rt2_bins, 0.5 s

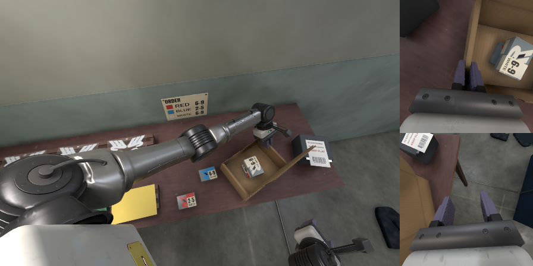R 453 -197 199, 68 -14 -72, -20 -98 0, 54. L 656 100 71, -4 -55 -84, -100 9 -1, 11. Base. Camera 202 50 778, 31 37 -88, 77 -64 0

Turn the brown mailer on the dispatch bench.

0 128 128 128 128 128 128 109 109 160 128 129 128 196 235 128 128 128
